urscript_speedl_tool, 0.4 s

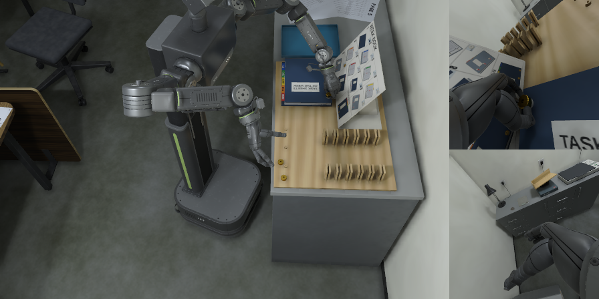R 70 1107 752, 83 53 -19, -44 41 -80, 81, tips 13 -10 103, 18 89 104, 3 90 105, -11 90 102, -24 88 86. L 361 1578 1362, 1 100 -1, -39 1 92, 11, tips 14 -23 90, 14 -56 92, 6 -37 61, -8 -34 54, -18 -33 49. Base. Camera 1624, -7 82 57, 100 8 0

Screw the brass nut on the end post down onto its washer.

speedl(in_tool([0.000, 0.000, 0.000, 0.00, 0.00, 0.00]), a=5) # right
rq_move(0) # right
set_thumb([0.000, 0.000, 0.000]) # right
set_index([0.000, 0.000, 0.000]) # right
set_middle([0.000, 0.000, 0.000]) # right
set_ring([0.000, 0.000, 0.000]) # right
set_little([0.000, 0.000, 0.000]) # right
speedl(in_tool([0.003, -0.002, 0.000, 0.01, 0.04, 1.74]), a=5) # left
rq_move(255) # left
set_thumb([-0.001, -0.009, -0.004]) # left
set_index([0.001, 0.008, -0.005]) # left
set_middle([0.000, 0.000, -0.007]) # left
set_ring([0.000, 0.000, -0.004]) # left
set_little([0.001, 0.000, -0.004]) # left
set_base([0.000, 0.000, 0.000])
